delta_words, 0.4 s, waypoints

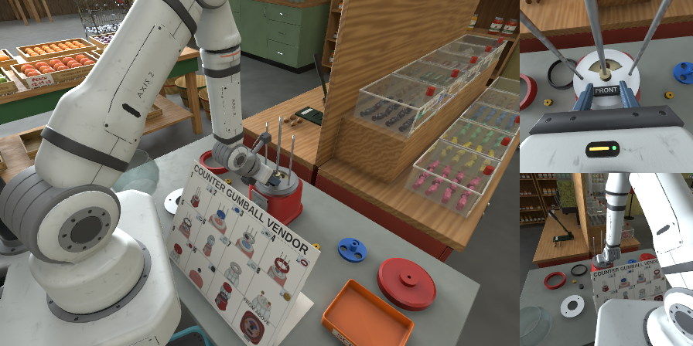R 42 558 672, 48 73 48, 71 0 -71, 47. Base. Camera 722, 1 63 78, 100 -2 0

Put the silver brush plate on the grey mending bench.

R up 153 away 1 tipaway 0 close 10 B500500500
